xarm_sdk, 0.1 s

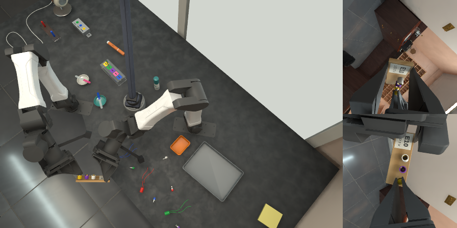R 367 -96 986, 59 43 -68, 32 65 69, 9. L 364 -5 938, 88 -36 -30, 42 34 84, 43. Camera 430 251 1896, -35 -6 -93, -18 98 0
right.set_servo_cartesian([366.8, -95.7, 986.4, 134.8, 14.5, 139.8])
right.set_gripper_position(100)
left.set_servo_cartesian([364.0, -5.3, 938.4, 109.6, 26.9, 77.0])
left.set_gripper_position(484)

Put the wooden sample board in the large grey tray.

right.set_servo_cartesian([366.6, -96.0, 986.0, 122.2, -0.3, 127.9])
right.set_gripper_position(71)
left.set_servo_cartesian([364.0, -5.4, 938.4, 109.6, 26.8, 77.0])
left.set_gripper_position(431)
